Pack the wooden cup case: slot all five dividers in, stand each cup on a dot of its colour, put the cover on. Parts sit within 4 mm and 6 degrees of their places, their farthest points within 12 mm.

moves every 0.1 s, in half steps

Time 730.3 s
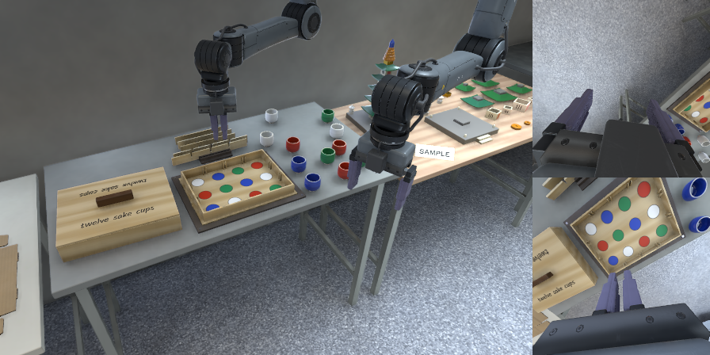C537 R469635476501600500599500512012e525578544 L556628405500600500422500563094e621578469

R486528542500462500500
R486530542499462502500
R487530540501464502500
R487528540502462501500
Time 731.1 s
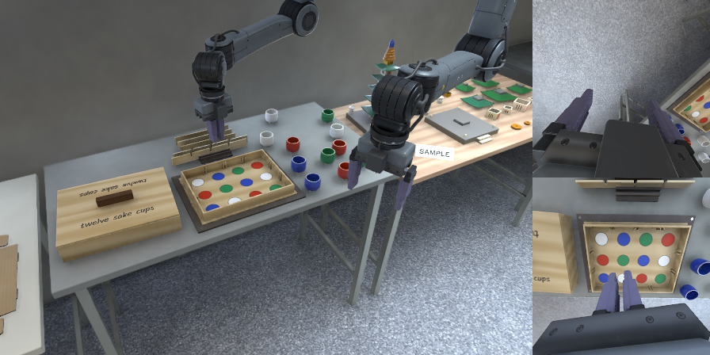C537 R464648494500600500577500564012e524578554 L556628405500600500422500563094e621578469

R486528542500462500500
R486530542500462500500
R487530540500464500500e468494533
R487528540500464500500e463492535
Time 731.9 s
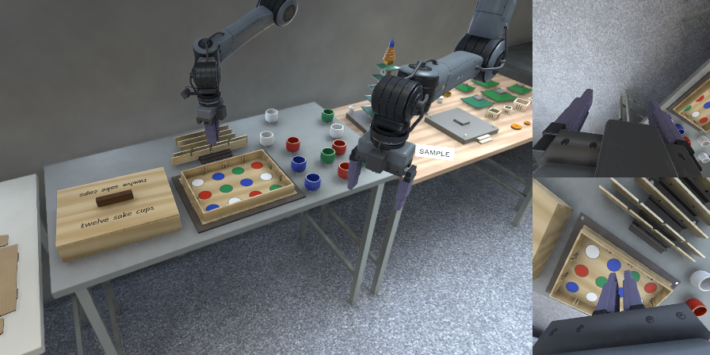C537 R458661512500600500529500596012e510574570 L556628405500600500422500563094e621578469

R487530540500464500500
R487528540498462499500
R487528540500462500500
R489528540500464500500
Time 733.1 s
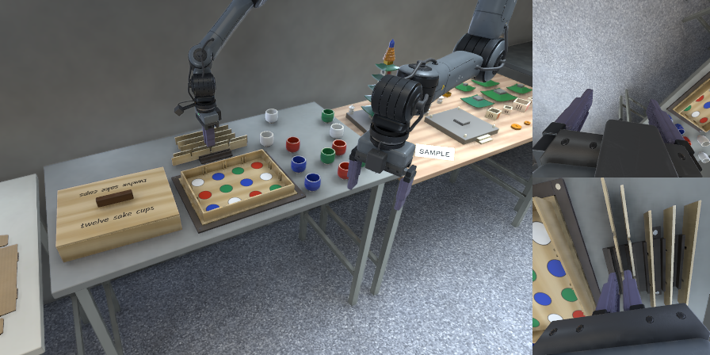C537 R451678535500600500454500589012e492563582 L556628405500600500422500563094e621578469

hold
R500500500
hold
hold
R501516502
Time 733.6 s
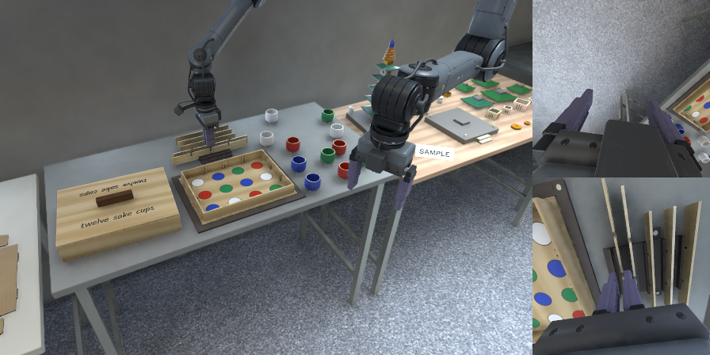C537 R451678535500600500455500589012e492563582 L556628405500600500422500563094e621578469

R501532504
R501538502
R500534500
R501520498
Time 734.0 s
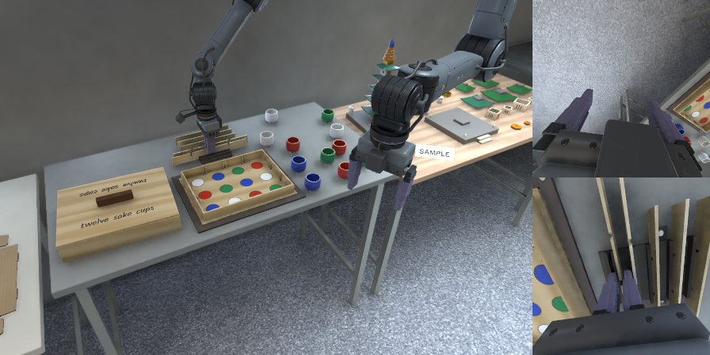C537 R451686536500600500455500589012e491565577 L556628405500600500422500563094e621578469

hold
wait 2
R499500502
hold
R499500504
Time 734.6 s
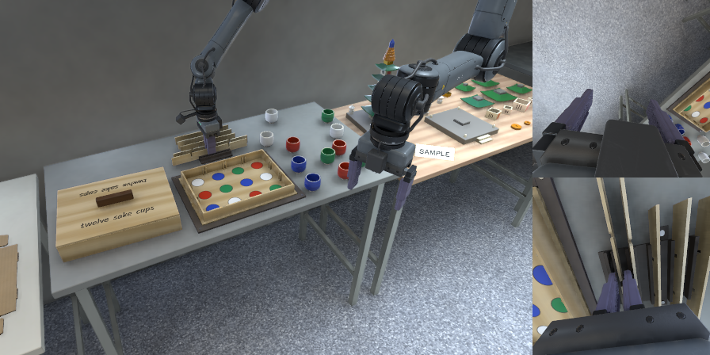C537 R451686536500600500455500589012e491565577 L556628405500600500422500563094e621578469

hold
hold
hold
R500500500500500500488
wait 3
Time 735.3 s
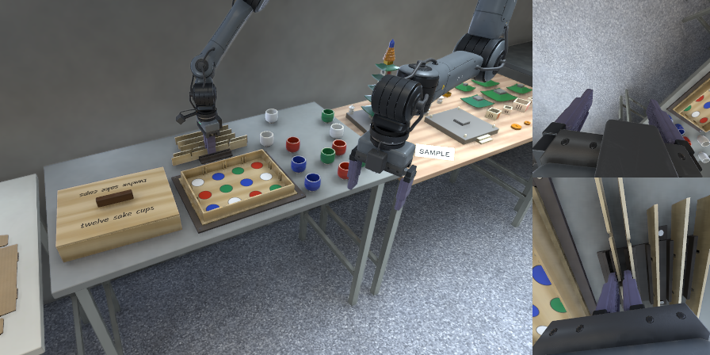C537 R451686536500600500455500589012e491565577 L556628405500600500422500563094e621578469

hold
hold
R500496500
R500478500
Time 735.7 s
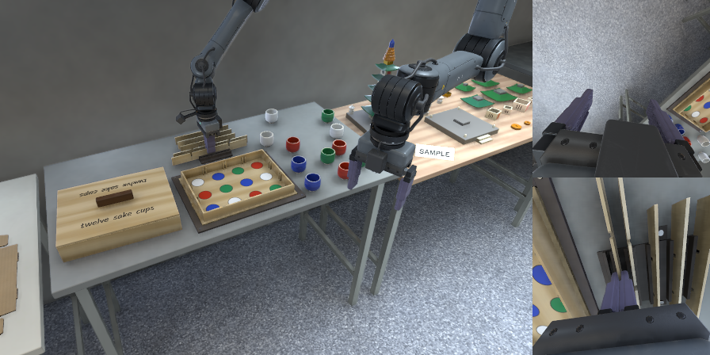C537 R451686536500600500455500589003e491565577 L556628405500600500422500563094e621578469

R501458498
R505442489e509490534
R513438475
R530456450
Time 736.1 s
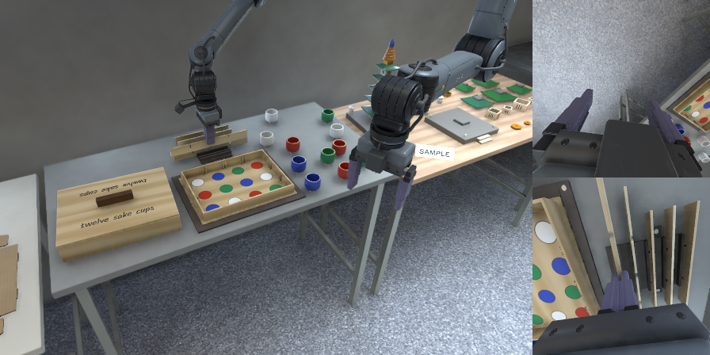C537 R452674534500600500455500589003e493563584 L556628405500600500422500563094e621578469

R541478426
R549494414
R549500414e521526456
R548500416e522526452
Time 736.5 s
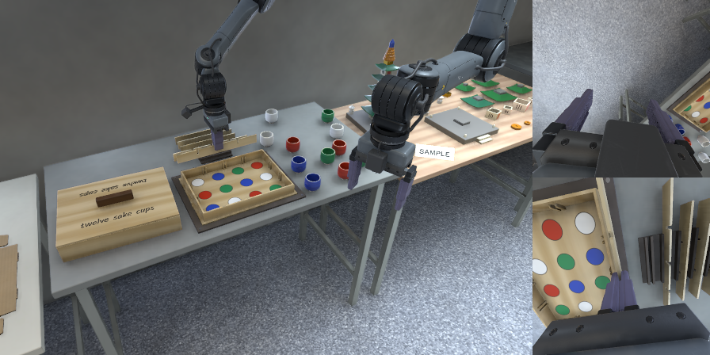C537 R462672516500600500455500589003e496567578 L556628405500600500422500563094e621578469

R548500416e518524451
R546500415e516522450
R548500418500502500500
R548502418
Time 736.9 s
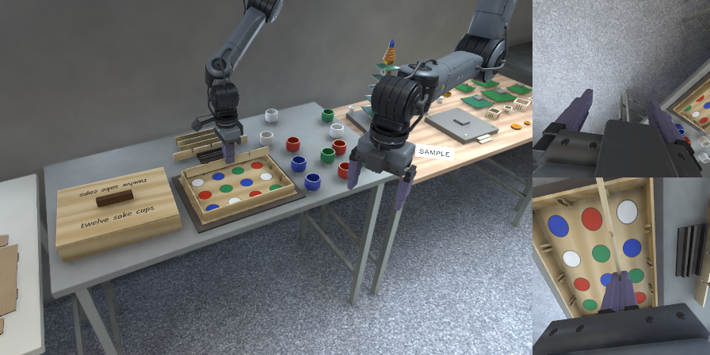C537 R472672498500600500455500589003e500572566 L556628405500600500422500563094e621578469

R544506423
R533514441
R523520463
R511514482
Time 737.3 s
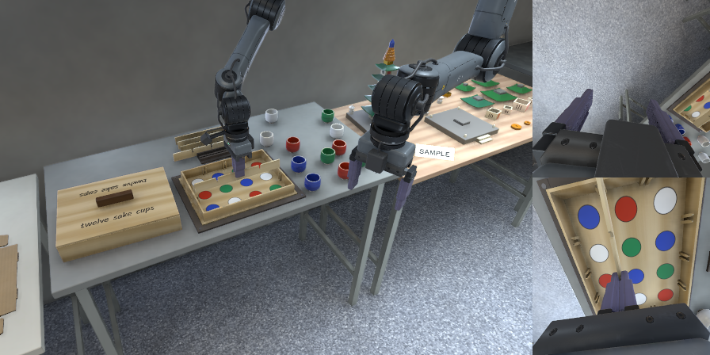C537 R480675484500600500455500589003e501574556 L556628405500600500422500563094e621578469

hold
hold
hold
R498506499
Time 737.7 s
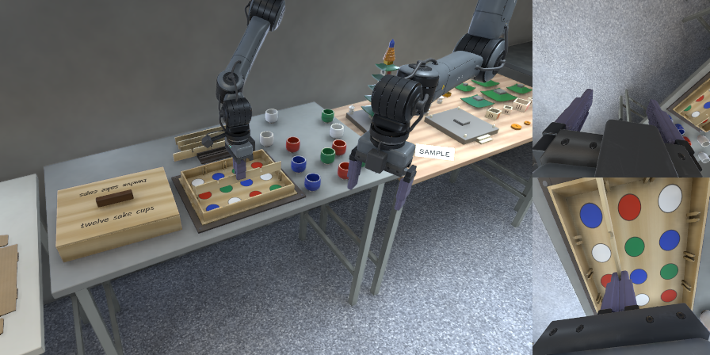C537 R480675484500600500455500589003e501574555 L556628405500600500422500563094e621578469

R498512499
R500518500
R502524501
R502528501
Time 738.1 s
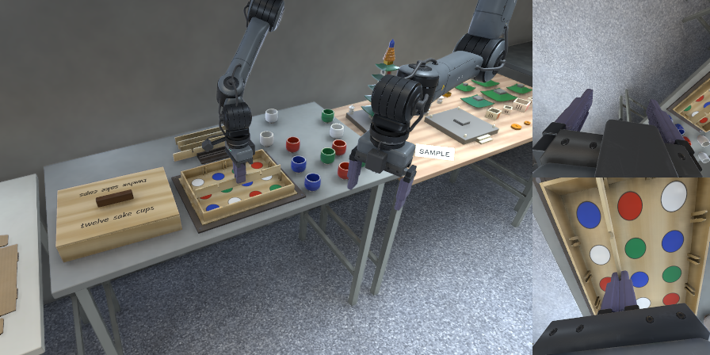C537 R480679484500600500455500589003e500574553 L556628405500600500422500563094e621578469

R500530500
R499534502
R499534502
R499524502
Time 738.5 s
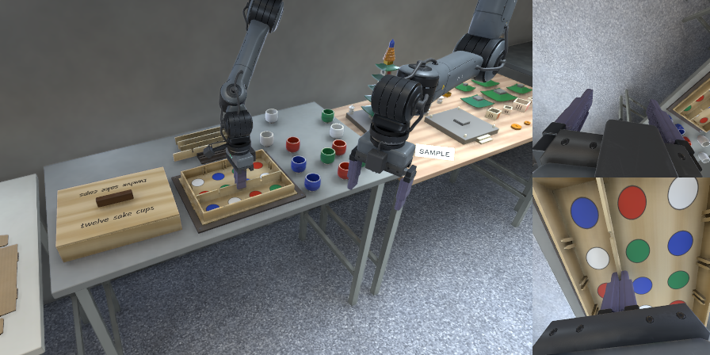C537 R480685484499600500455500589003e499574550 L556628405500600500422500563094e621578469

hold
hold
R499508502500500500519
hold
hold
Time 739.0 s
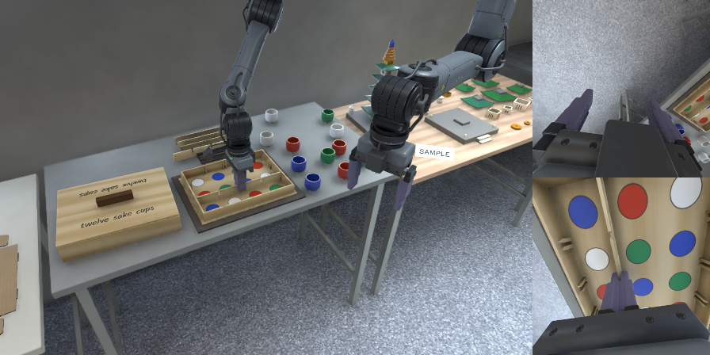C537 R480686484500600500455500589008e499574549 L556628405500600500422500563094e621578469

hold
hold
R501498498
R500494500
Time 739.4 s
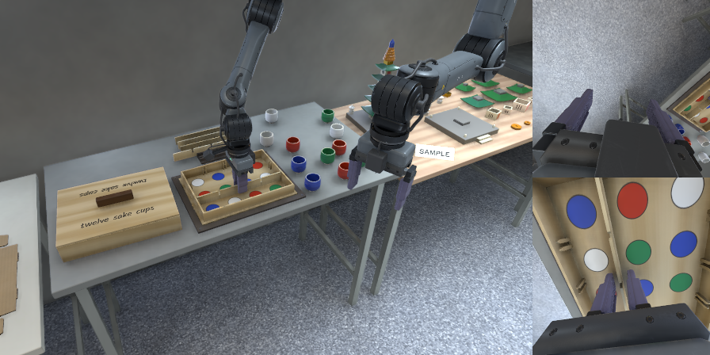C537 R480686484500600500455500589022e499574548 L556628405500600500422500563094e621578469

R500480500
R496464505e508500529
R487456525
R476458549
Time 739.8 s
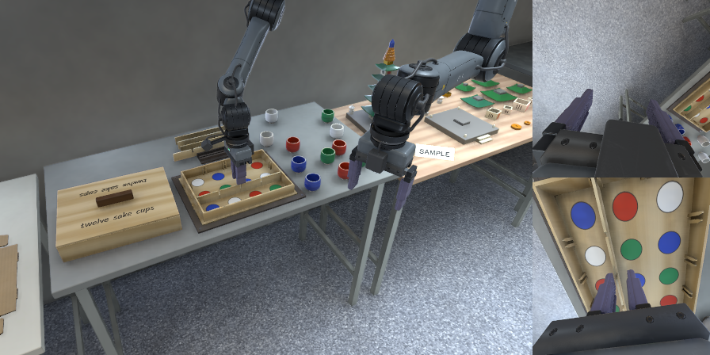C537 R478678487500600500455500589022e500574555 L556628405500600500422500563094e621578469

R464472571
R459488582
R457498588
R455500587e489482555
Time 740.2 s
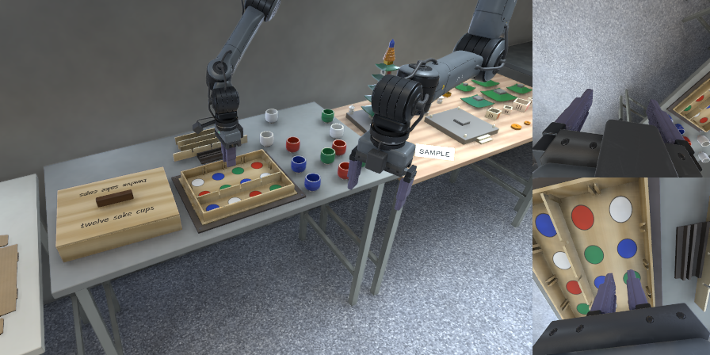C537 R469676505499600500455500589022e497570569 L556628405500600500422500563094e621578469

R455502587e490482551
R457502588e487478548
R455500587e483476545
R455500587e482476541
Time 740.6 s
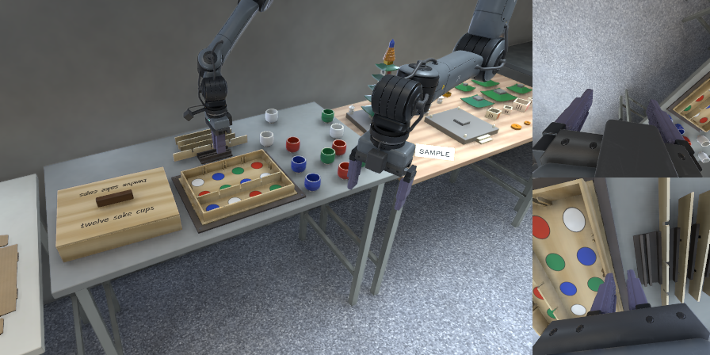C537 R460676525500600500455500589022e495566580 L556628405500600500422500563094e621578469

R455502587e483476537
R459506582e486478529
R468514564e487488515
R480520542
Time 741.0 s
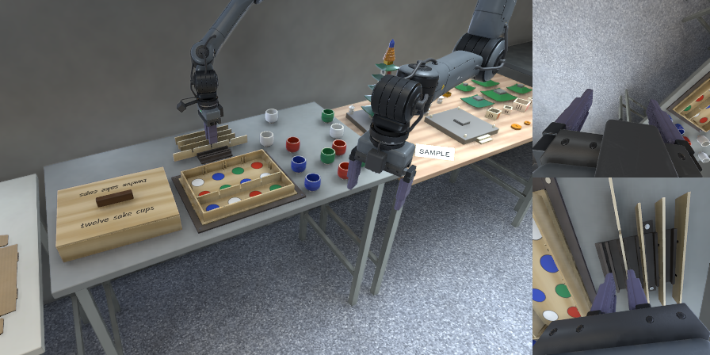C537 R452678541500600500455500589022e492561586 L556628405500600500422500563094e621578469

R490514520
hold
hold
R501500498501500498500
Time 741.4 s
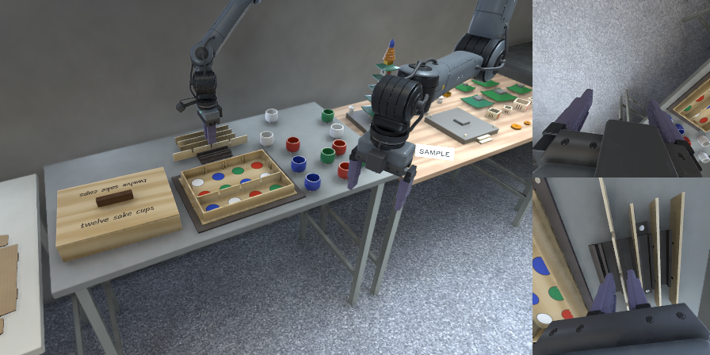C537 R451679542500600500455500589022e491561586 L556628405500600500422500563094e621578469

hold
R501506498
R501520498
R501530498
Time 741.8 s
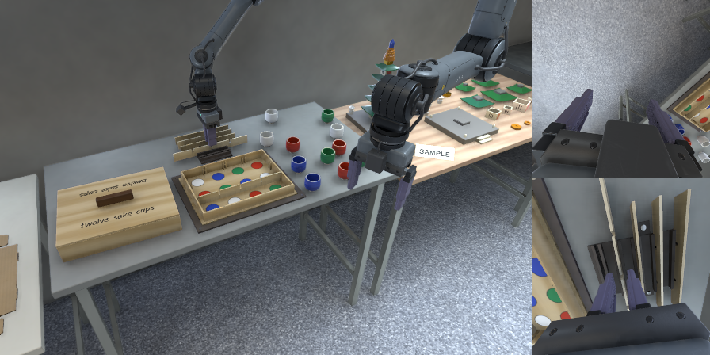C537 R451682542501600500455500589022e491562584 L556628405500600500422500563094e621578469

R500534500
R500528500
hold
hold
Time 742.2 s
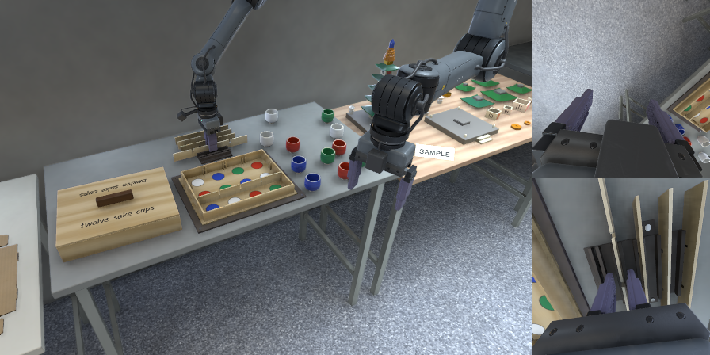C537 R451686542501600500455500589022e491564580 L556628405500600500422500563094e621578469

hold
hold
R500500500500500500478
hold
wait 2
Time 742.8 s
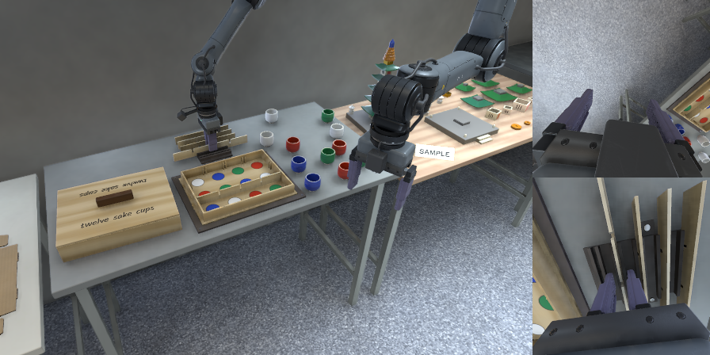C537 R451686542501600500455500589019e491564580 L556628405500600500422500563094e621578469

hold
hold
R500488500
R500468500
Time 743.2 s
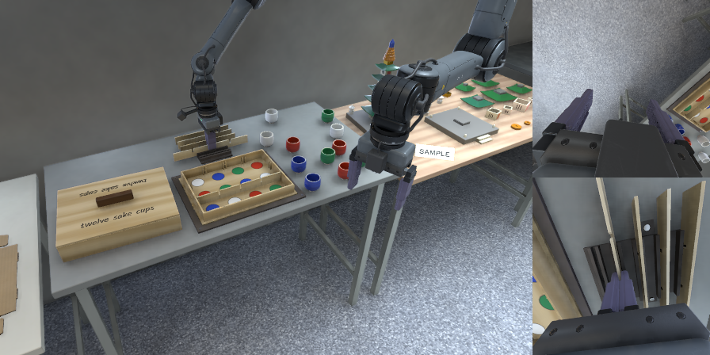C537 R451685542501600500455500589003e491563581 L556628405500600500422500563094e621578469

R502450494
R509438484e508486538
R518446464
R534470439
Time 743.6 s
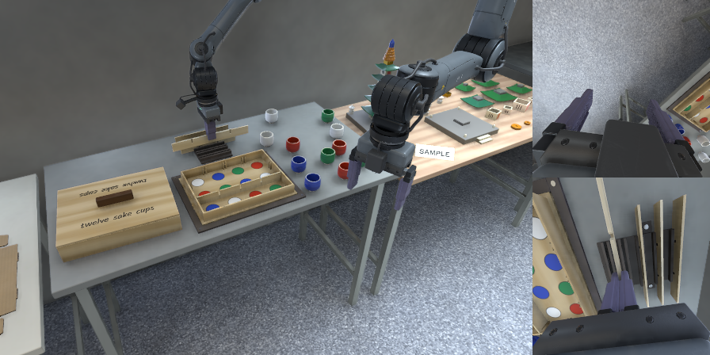C537 R453674538500600500455500589003e492561588 L556628406500600500422500563094e621578469

R541488420
R543496414
R542500416
R542500416e519526453
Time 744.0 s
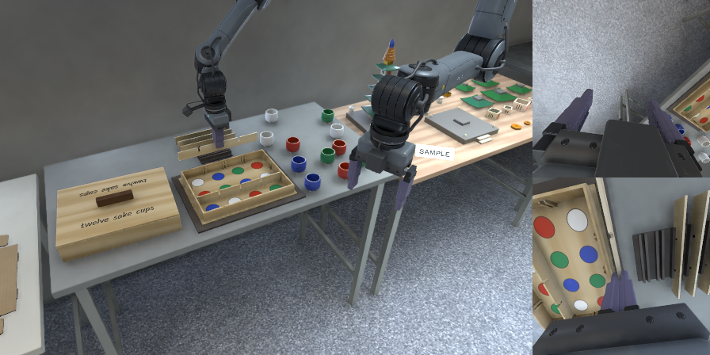C537 R462672520501600500455500589003e494565580 L556628405500600500422500563094e621578469

R541502418e522526452
R541504420
R533510432
R524518451
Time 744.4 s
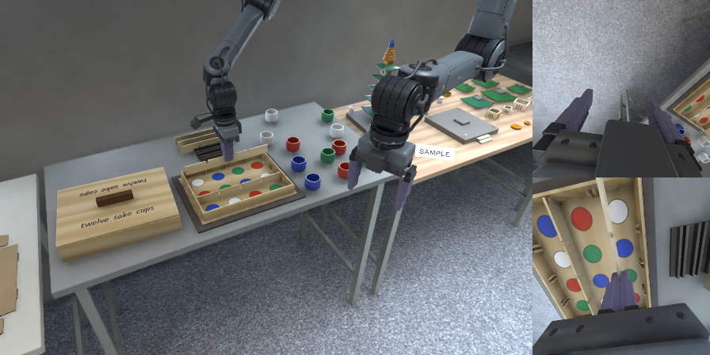C537 R470673503501600500455500589003e497570569 L556628405500600500422500563094e621578469

R514518473
hold
hold
R501500502
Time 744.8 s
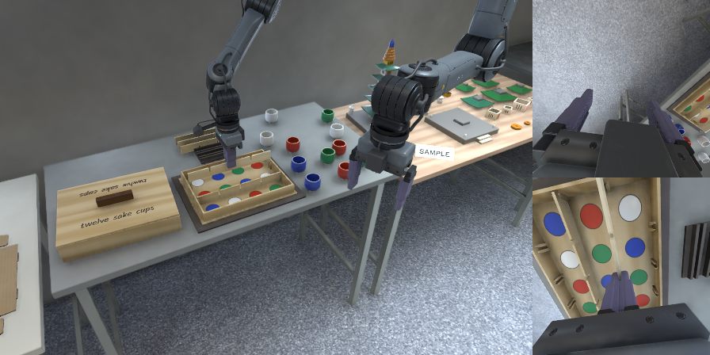C537 R472675499501600500455500589003e498571566 L556628405500600500422500563094e621578469

hold
hold
hold
R501500498
hold
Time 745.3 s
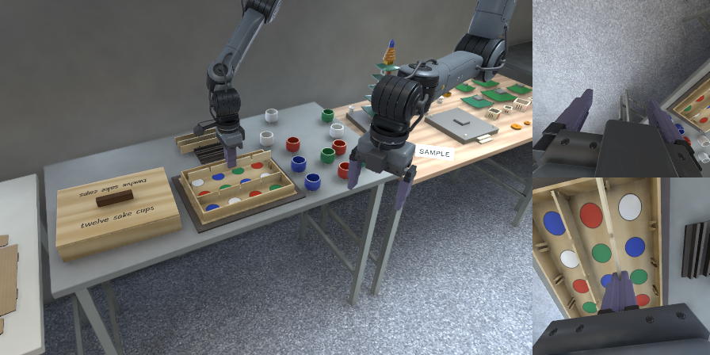C537 R472675499501600500455500589003e498571566 L556628405500600500422500563094e621578469

hold
hold
R500506500
R500512500499502502500
R500518500
